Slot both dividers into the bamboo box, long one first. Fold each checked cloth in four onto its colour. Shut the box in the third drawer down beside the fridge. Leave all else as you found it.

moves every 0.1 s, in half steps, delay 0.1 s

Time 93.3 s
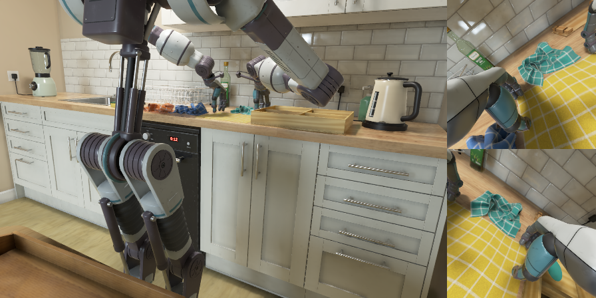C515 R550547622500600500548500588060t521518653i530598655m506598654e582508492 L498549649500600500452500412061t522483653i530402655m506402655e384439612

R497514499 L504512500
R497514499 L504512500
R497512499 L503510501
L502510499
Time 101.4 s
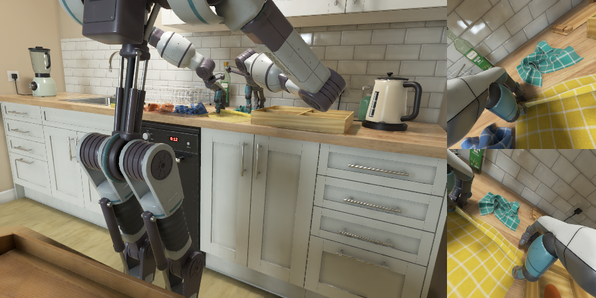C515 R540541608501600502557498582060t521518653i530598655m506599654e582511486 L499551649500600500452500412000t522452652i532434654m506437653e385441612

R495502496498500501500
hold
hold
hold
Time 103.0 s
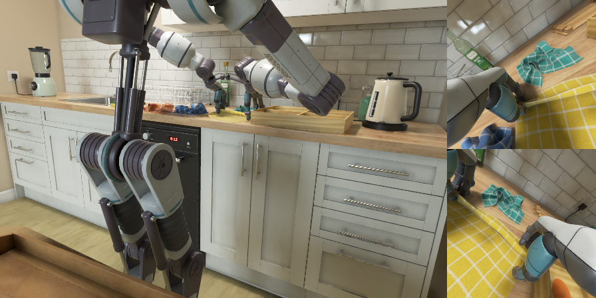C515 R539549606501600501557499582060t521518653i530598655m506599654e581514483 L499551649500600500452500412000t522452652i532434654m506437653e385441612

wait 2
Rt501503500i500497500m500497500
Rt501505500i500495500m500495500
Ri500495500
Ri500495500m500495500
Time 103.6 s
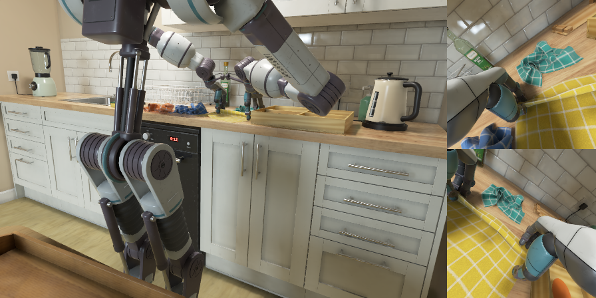C515 R539549606500600501557499582057t521519653i530596655m506596654e581514484 L499551649501600500452501412000t522452652i532434654m506437653e385441612

Rt501505500i500495500m500495500
Ri500495500m500495500
Rt501505500i500495500m500495500
Rt501505500i500495500m500495500
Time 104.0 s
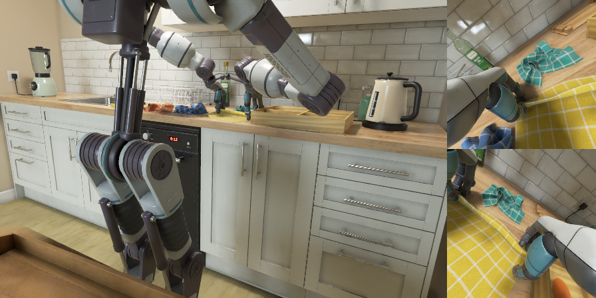C515 R539549606500600501557499582049t521520653i530590655m506590654e581514484 L499551649501600500452501412000t522452652i532434654m506437653e385441612

Rt501506500i500495500m500495500
Ri500495500m500495500
Rt501506500i500495500m500495500
Rt501506500i500495500m500495500
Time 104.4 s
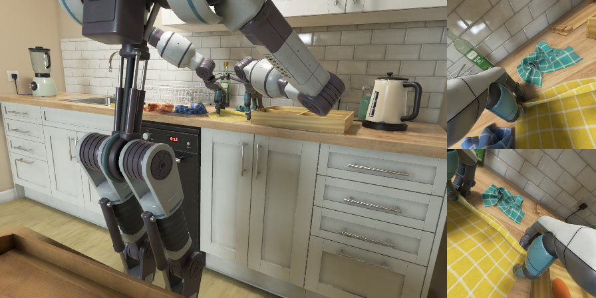C515 R539549606500600501557499582040t521523653i530584655m506583654e581514484 L499551649501600500452501412000t522452652i532434654m506437653e385441612

Rt501507500i500495500m500495500
Rt501507500i500495500m500495500
Rt501507500i500495500m500495500
Rt500507500i500494500m500495500
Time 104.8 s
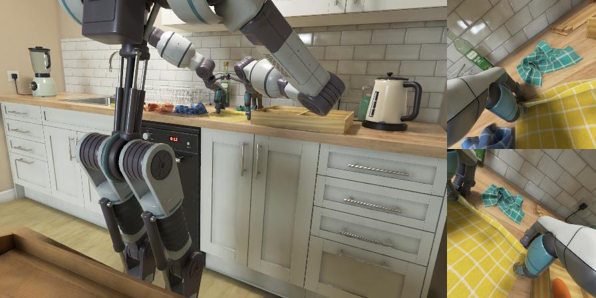C515 R539549606500600501557499582030t521527654i530578655m506577654e581514484 L499551649501600500452501412000t522452652i532434654m506437653e385441612

Rt500508500i500494500m500495500
Rt500503500i500494500m500495500
Rt501503499i500494500m500495500
Ri500494500m500495500
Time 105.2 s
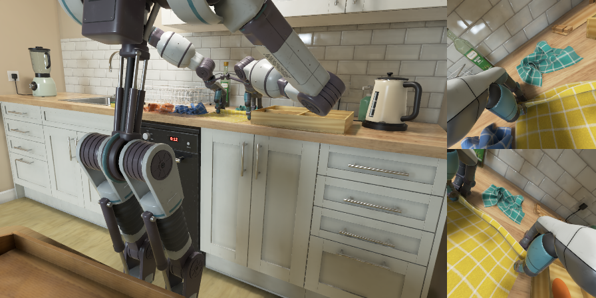C515 R539549606500600501557499582020t521530654i530571655m506571654e581514484 L499551649501600500452501412000t522452652i532433654m506437653e385441612

Ri500493499m500495500
Ri500493499m500495500
Rm500495500
Rt501509499i500497499m500499499
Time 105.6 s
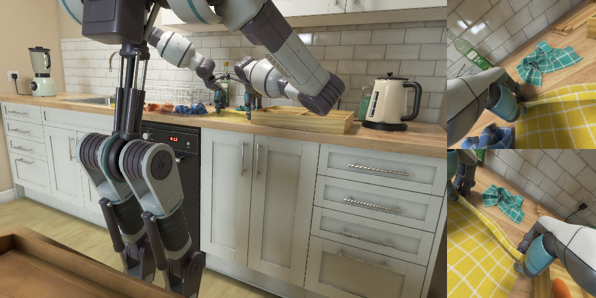C515 R539549606500600501557499582014t521530653i530563655m506565655e581514484 L499551649500600500452501412000t522452652i532434654m506437653e385441612

Rt502521496i500491496m500496497
Rt503531492i499485493m500493496
Rt503528491i499485493m500492496
Ri499484493m501493497
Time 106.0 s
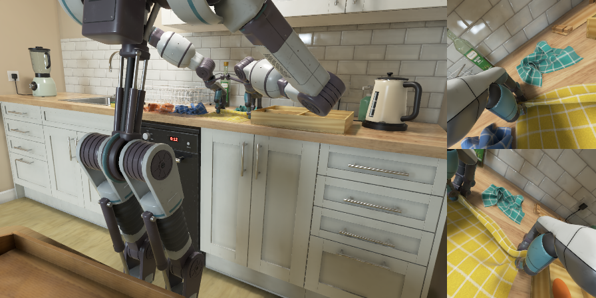C515 R539549606500600501557499582000t522540652i530558653m506560652e581514484 L499551649500600500452500412000t522452652i532434654m506437653e385441612

Rt503526491m501494498
Ri500483492
Rt503527490m500494497
hold
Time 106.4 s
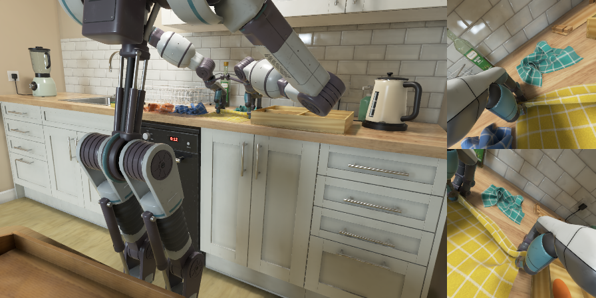C515 R539549606501600502557498582000t521540652i529558653m506557652e581514483 L499551649500600500452500412000t522452652i532434654m506437653e385441612

hold
hold
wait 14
R502504504 L500504500
R503500505500498500500 L497500499e500490500
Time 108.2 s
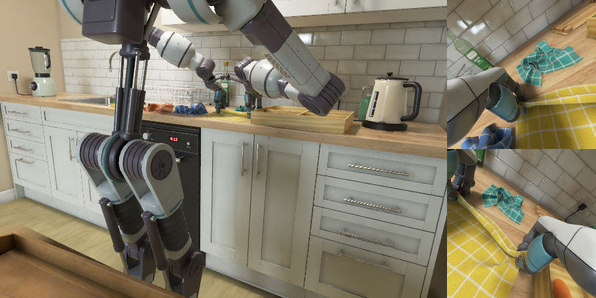C515 R539549606501600502557498582000t522541652i530558653m505557652e581514483 L499551649500600500452500412000t522452652i532434654m506437653e385441612

R506492508498494501500 L497490499
R508482512498492501500t503527491e511480508 L496480497
R508474516500490500500 L495474498
R508474516500490500500 L493474499
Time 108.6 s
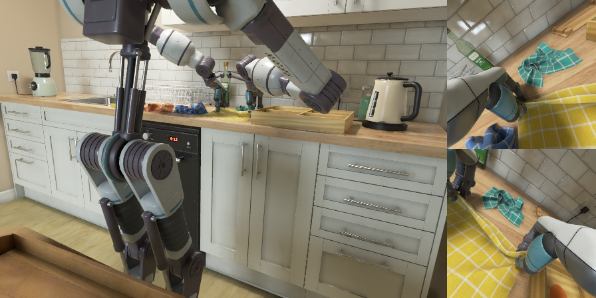C515 R541546609500600501553499585000t522541652i530559654m506557652e582512485 L499548649500600500452500412000t522452652i533433654m506437653e384438612

R510478515498492501500t503527490 L495480498
R510480520 L496482500
R512484523500498500500 L496484505
R513486525500498500500 L494486505
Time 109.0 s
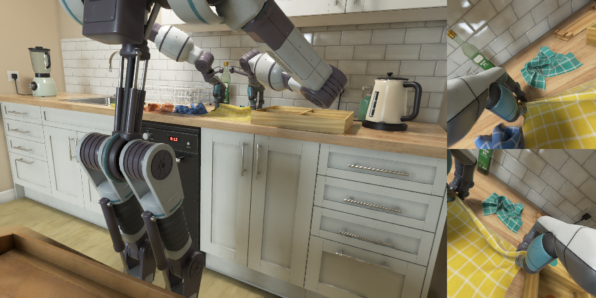C515 R543541612500600500549500587000t522542653i530559654m505557652e583509487 L497543649500600500452500412000t522452652i533433654m506437653e382435611

R512486528 L494486505
R511486526 L496486505
R513488525 L496488505e497486499
R514488527 L496488505
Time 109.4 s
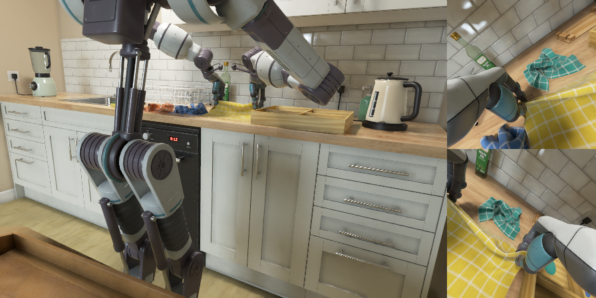C515 R545538618500600500548500588000t522542653i530559654m505557652e582507492 L496539650500600500452500412000t522452652i533433654m506437653e380434611

R513488525 L496488505
R511488521e499484516 L496490505
R508492516 L497492504
R505494511 L497496504
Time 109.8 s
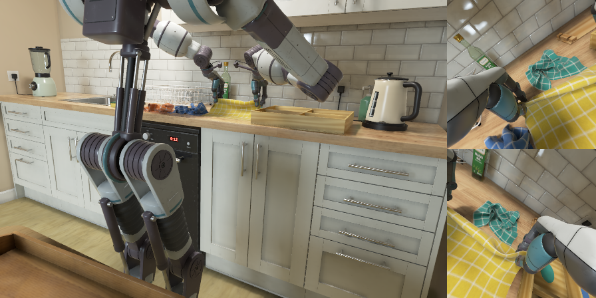C515 R548535623500600500548500588000t522542653i530559654m505557652e582504496 L495536651500600500452500412000t522452652i533433654m506437653e379431610

R502502504
hold
hold
hold
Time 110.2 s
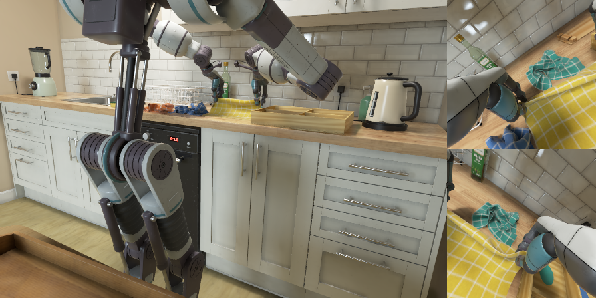C515 R548534624500600500548500588000t522542653i530559654m505557652e582503497 L495536651500600500452500412000t522452652i533433654m506437653e379431610

hold
hold
hold
R499502498
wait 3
R501494502 L500494500
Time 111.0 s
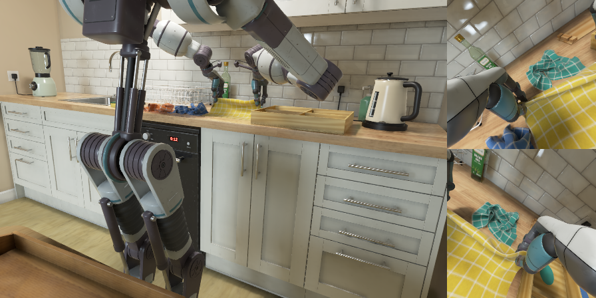C515 R548534624500600500548500588000t522542653i530559654m505557652e582504496 L495536651500600500452500412000t522452652i533433654m506437653e379431610

R501486502 L501484502
R502470504 L502470504
R502460504 L502460504
R503452505 L503452505e495472496
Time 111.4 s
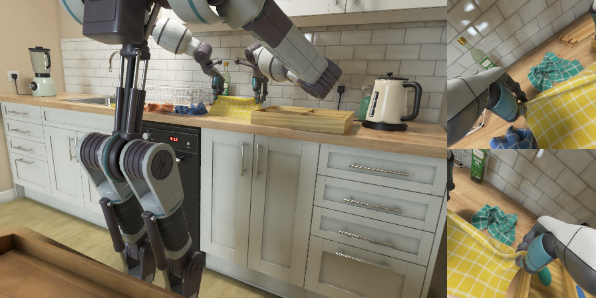C515 R548529625500600500548500588000t522542653i530559654m505557652e582501498 L495530652500600500452500412000t522452652i533433654m506437653e378428610

R503452505 L505452504e498470496
R503452505 L504452503e495472496
R503452505 L502452504e493476495
R502448504 L502446504e492474493
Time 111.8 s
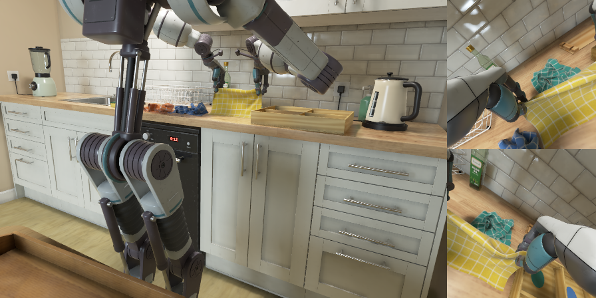C515 R549520626500600500548500588000t522542653i530559654m505557652e583498500 L496521653500600500452500412000t522452652i533433654m506437653e377424609

R500450500 L500450500e495474494
R497452499 L499454498e493476495
R499452498 L499452498e490476494
R499452498 L499450498e492476493
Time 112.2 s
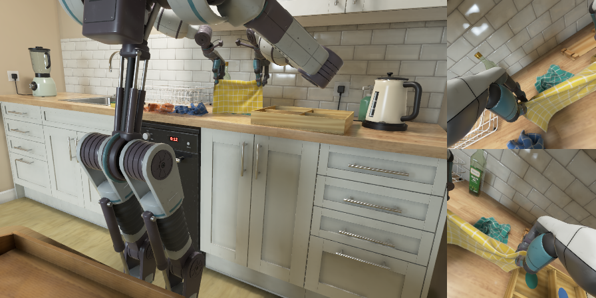C515 R549509626500600500548500588000t522542653i530559654m505557652e584494503 L496510653500600500452500412000t522452652i533433654m506437653e375418608

R499454498 L498454496e492478493
R499466498 L498468496
R499480498 L499482498
R500492500 L500490500
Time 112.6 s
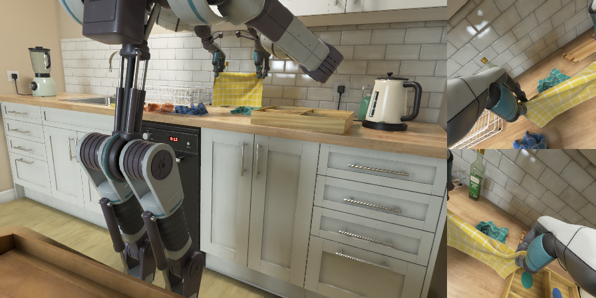C515 R549500625500600500548500588000t522542653i530559654m505557652e585489505 L496502652500600500452500412000t522452652i533433654m506437653e373414606

hold
hold
hold
hold
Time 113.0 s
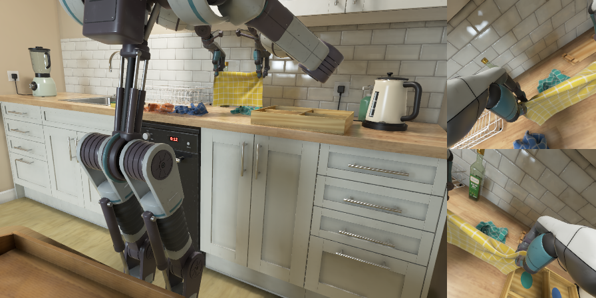C515 R549500625500600500548500588000t522542653i530559654m505557652e585489506 L496501652500600500452500412000t522452652i533433654m506437653e373414606

hold
R500500500
L501500502
hold
